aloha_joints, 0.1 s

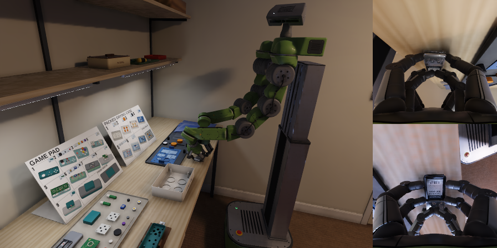R joints -35 1 43 42 147 104 24, 449 58 15, 0 -1 -100, -93 37 0, 38, tips 18 -27 131, 18 27 130, -18 27 131, -18 -27 131. L joints 5 9 18 59 74 -126 -160, 471 108 25, -20 -50 -84, 93 -37 0, 39, tips 18 27 147, 18 -28 146, -18 -6 141, -18 7 141. Torso joints 802. Base. Camera 399 1378 730, 11 -93 -35, -99 -13 3
[0.082, 0.163, 0.321, 1.033, 1.296, -2.201, -2.786, 0.31, 0.018, 0.027, 0.147, 0.018, -0.028, 0.146, -0.018, -0.006, 0.141, -0.018, 0.007, 0.141, -0.610, 0.020, 0.751, 0.731, 2.562, 1.821, 0.422, 0.30, 0.018, -0.027, 0.131, 0.018, 0.027, 0.130, -0.018, 0.027, 0.131, -0.018, -0.027, 0.131, 0.802, 0.000, 0.000, 0.000]

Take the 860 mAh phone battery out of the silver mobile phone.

[0.083, 0.163, 0.319, 1.032, 1.295, -2.199, -2.788, 0.19, 0.018, 0.008, 0.141, 0.017, -0.002, 0.138, -0.018, -0.003, 0.139, -0.018, 0.002, 0.139, -0.608, 0.033, 0.725, 0.724, 2.577, 1.789, 0.436, 0.30, 0.018, -0.027, 0.131, 0.018, 0.027, 0.131, -0.018, 0.026, 0.130, -0.018, -0.026, 0.130, 0.802, 0.000, 0.000, 0.000]
